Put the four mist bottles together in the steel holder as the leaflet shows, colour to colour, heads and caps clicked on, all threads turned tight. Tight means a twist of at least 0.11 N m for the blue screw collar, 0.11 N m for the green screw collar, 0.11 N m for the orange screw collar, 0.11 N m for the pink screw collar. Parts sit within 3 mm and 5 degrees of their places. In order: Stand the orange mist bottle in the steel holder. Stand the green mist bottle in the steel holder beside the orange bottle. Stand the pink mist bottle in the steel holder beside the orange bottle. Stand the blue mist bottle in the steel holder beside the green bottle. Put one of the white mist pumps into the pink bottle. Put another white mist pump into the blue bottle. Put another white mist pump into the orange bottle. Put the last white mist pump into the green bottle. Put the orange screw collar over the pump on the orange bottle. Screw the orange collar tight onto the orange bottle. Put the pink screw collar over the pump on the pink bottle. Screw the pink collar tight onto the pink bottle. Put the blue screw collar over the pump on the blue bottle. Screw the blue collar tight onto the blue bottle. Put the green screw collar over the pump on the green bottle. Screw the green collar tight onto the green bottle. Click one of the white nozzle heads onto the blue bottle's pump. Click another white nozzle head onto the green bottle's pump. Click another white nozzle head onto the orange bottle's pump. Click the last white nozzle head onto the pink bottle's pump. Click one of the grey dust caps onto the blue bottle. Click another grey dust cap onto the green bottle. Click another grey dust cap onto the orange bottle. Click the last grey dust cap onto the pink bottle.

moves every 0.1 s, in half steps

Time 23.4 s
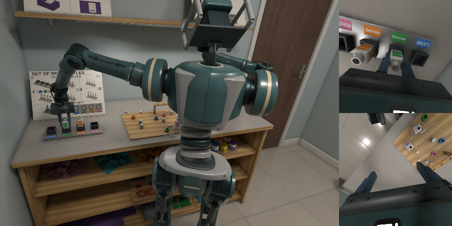C526 R558605541499600500401499516110e627563513 L367654497498600500407499463029e412549461

hold
L500504500500500500514
hold
hold
hold
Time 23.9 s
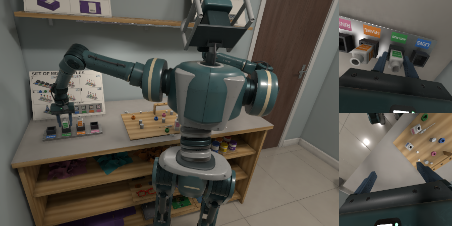C526 R558605541499600500401499516110e627563513 L367654497498600500407498463043e412549462

L500484500500500500504
L500456500
L507428502500502500500
L522408506500510500500
L554414517499520498500
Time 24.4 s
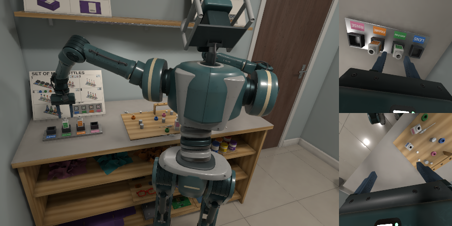C526 R558605541499600500401499516110e627563513 L371638498498600500406498467047e414541457

L593442531499534496500e526438483
L620472541499544496500
L633490543499548496500
L634500545501546496500
L636502545501548496500
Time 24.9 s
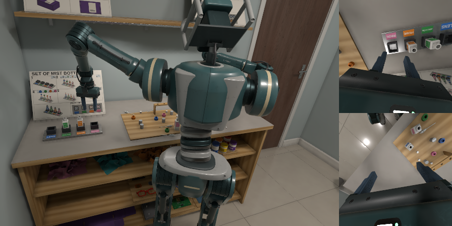C526 R558605541499600500401499517110e627563513 L403633510501600500400501506047e420529455

L636502545501548496500e505492526
L636502545501548496500
L634502545503546495500
L633502543503546495500
L633500543503546495500
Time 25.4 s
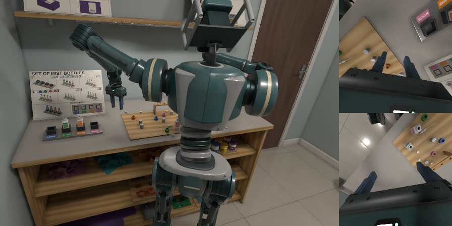C526 R558605541499600500401499516110e627563513 L438633522504600500412503547047e419531464

L636502545503548497500
L616502540503542497500
L579500527501528498500
L550498516501518498500
L542500512501514498500
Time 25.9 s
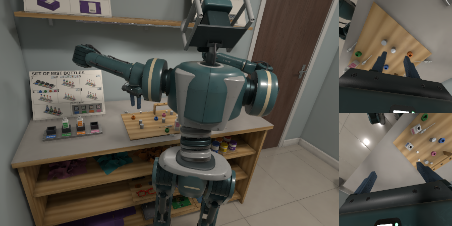C526 R558605541499600501401499516110e627563513 L461633530505600500429504570047e413551475

L536500511501512498500e490604509
Re500500500 L536500511502512499500e498636507
L541500514502514499500e511636520
L570502508501524498500e534638541
L604502502503536497500e557632566
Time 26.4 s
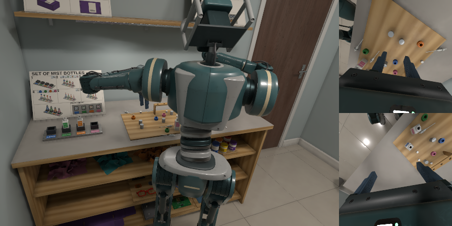C526 R558605541499600500401499516110e627562513 L476633532508600500442505581047e415584480

L630500491506542498500e572608584
L637500478506546498500e574564592
L634500469503546497500e573534590
L624502467503542497500e571512587
L608508471503538497500e569508575
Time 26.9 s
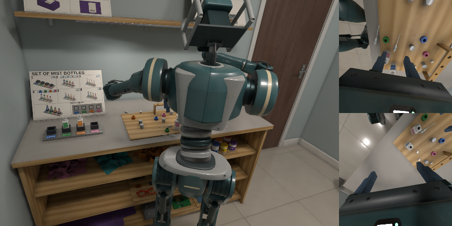C526 R558605541499600500401499517110e627562513 L510634527509600501479501598047e434600504

L591516476503532497500e566518555
L566524485501520496500
L540530494499508498500
L520526499499502498500
L510518499
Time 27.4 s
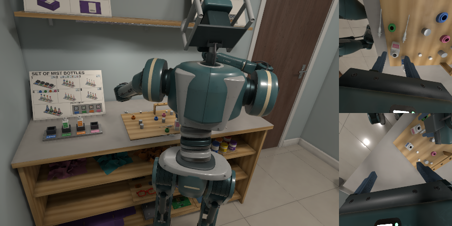C526 R558605541499600500401499516110e627563513 L523640524510599501491500600047e446605512

hold
hold
L500500500
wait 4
L502522499500498500500
L504544499500496500500
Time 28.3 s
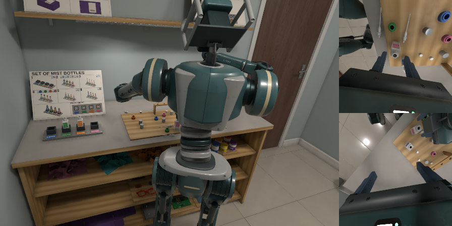C526 R558605541499600500401499516110e627563513 L524642524510599501491500600047e446606511

L504554501
L504554501500498500494
L504546501
L504534501
L502518501
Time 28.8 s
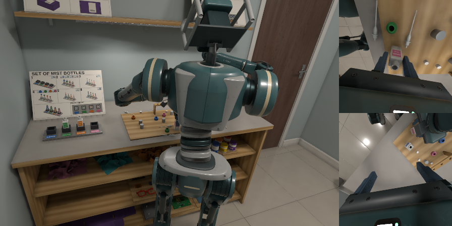C526 R558605541499600500401499517110e627563513 L525655524510599501489500599041e446611508

L500506500
hold
L500500500500500500460
L500500500
hold
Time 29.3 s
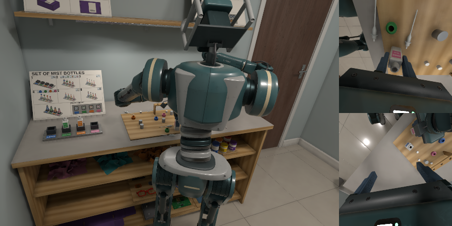C526 R558605541499600500401499517110e627563513 L525656524510599501489500599030e446611507

hold
hold
hold
L489472499
L475446500500496500500
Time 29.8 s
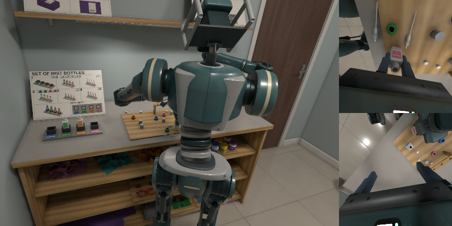C526 R558605541499600500401499516110e627563513 L523652524510599501489500599029e446610508

L443446513499480502500
L413464523497462503500
L384478533497448503500
L369488537499442502500
L365492536499442504500
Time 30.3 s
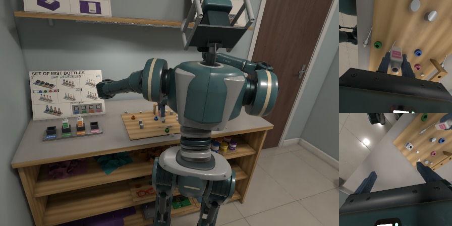C526 R558605541499600500401499516110e627563513 L496644531508600503450501587029e427597497

L363492528499442504500
L362492512499442502500
L360492494499442502500
L363492474501442502500
L366490463501442502500
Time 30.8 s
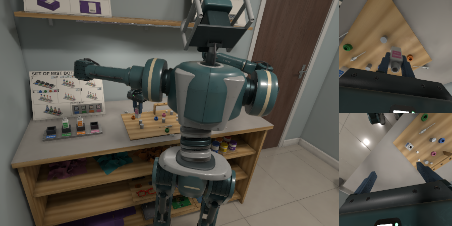C526 R558605541499600500401499516110e627563513 L460642530503600506413500550029e412567475

L365490459501442502500e501362419
L363490458501440502500
L365492459502440501500
L367492459502442501500
L372492461504446501500
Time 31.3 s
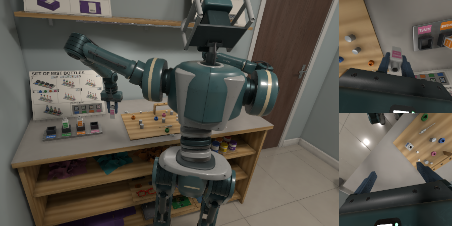C526 R558605541499600500401499516110e627563513 L424639518499600508400499498029e415538457

L381494463504450501500
L399500469502456499500
L414506473502462499500
L446518483502474499500
L471526491501486502500
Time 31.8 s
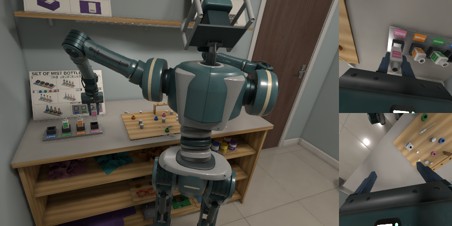C526 R558605541499600500401499516110e627563513 L403641511497599510406500465029e417535451

L489524497500492500500
L496514499500496500500
hold
hold
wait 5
L500502500
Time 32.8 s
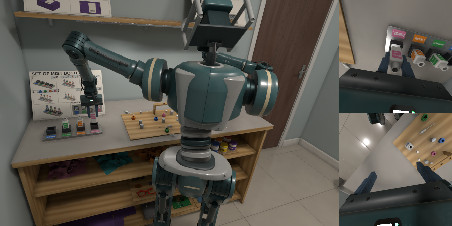C526 R558605541499600500401499516110e627563513 L402644511496599510407500463029e416537453

L501506502
L501510502499500502500
L501512502
L502512499
L500512500
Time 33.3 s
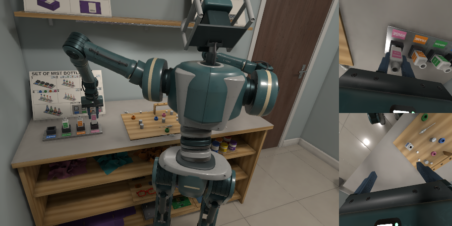C526 R558605541499600500401499516110e627563513 L402647511495599509407499463029e416538455

L500512500
L500512500
L500512500
L500512500
L500512500
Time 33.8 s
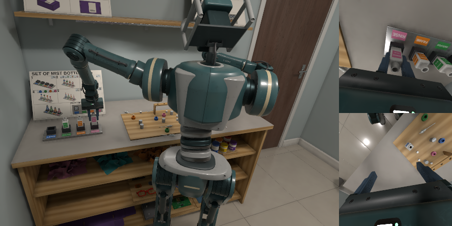C526 R558605541499600500401499516110e627563513 L402650511495599509407499463029e415539456

L500512500
L499512498
L499512498
L500510500
L501510502
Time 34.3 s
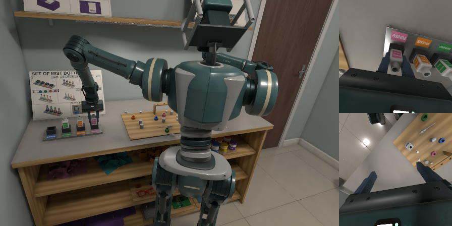C526 R558605541499600500401499516110e627563513 L402653511495599509407499463029e414541457

L500510500
hold
hold
hold
L500502500499500498513
hold
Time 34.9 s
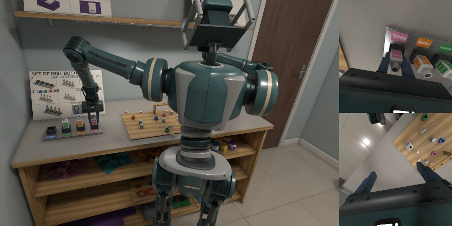C526 R558605541499600500401499516110e627563513 L402654511495599510407499463033e414542458

hold
hold
L500488500500500500504
L500462500
L505432503500502500500
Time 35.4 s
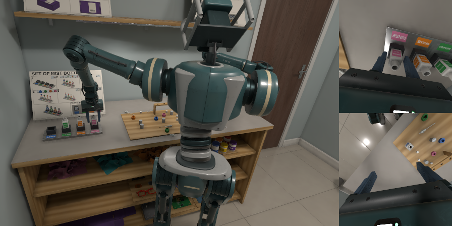C526 R558605541499600500401499516110e627563513 L402651511495599510407499463046e415540456

L522410506500504500500
L552412515500510500500
L591440530501526496500
L620472541500540494500
L636492545502548493500
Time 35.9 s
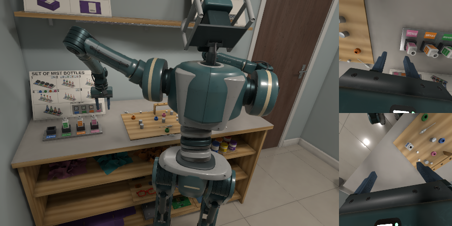C526 R558605541499600500401499517110e627563513 L419633517499599511402501480046e418532452

L638498546502548493500
L636500545504548493500
L636502545506548492500
L636502547507548494500
L634500545507546494500
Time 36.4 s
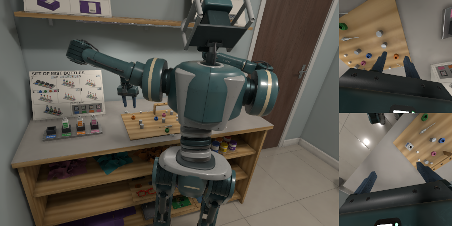C526 R558605541499600501401499516110e627562513 L455633530510599513403506524046e412548466

L635500543509546494500
L638500536511546493500
L642500527511544493500e538656589
L643500516513544494500e559634592
L645500507513546494500e576610592
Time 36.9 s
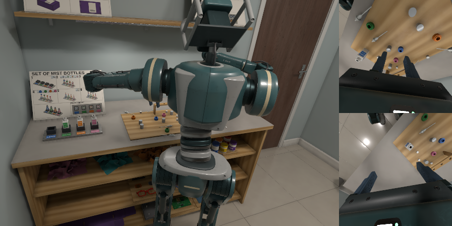C526 R558605541499600500401499516110e627563513 L492633539520597515421507561046e419587488

L641502500513544494500
L634506498513542494500
L618512494514536496500
L599522490510526497500
L576528488506516498500
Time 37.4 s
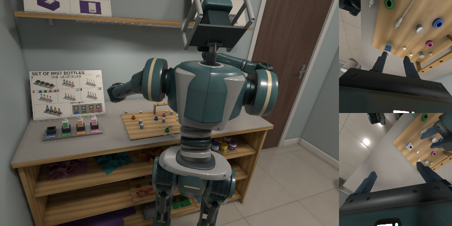C526 R558605541499600500401499516110e627562513 L525636538528594517447501585046e440605507

L553530490503508497500
L533524493
L517516495
L508508498
hold
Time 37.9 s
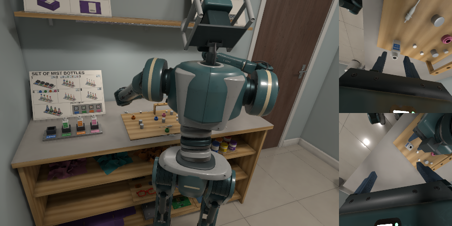C526 R558605541499600500401499516110e627562513 L533641536530594517450500587046e447610509

hold
hold
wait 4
L505520505500502500500
L513540509498504501500
L517550510
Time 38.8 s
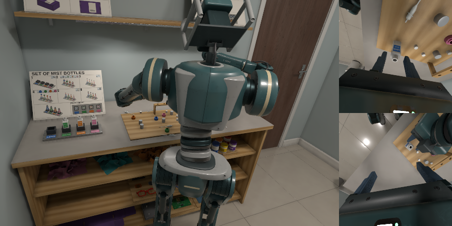C526 R558605541499600500401499516110e627563513 L535645537530594516452500587046e448611508

L515550510500502500494
L512542507
L510530506
L505516505
hold
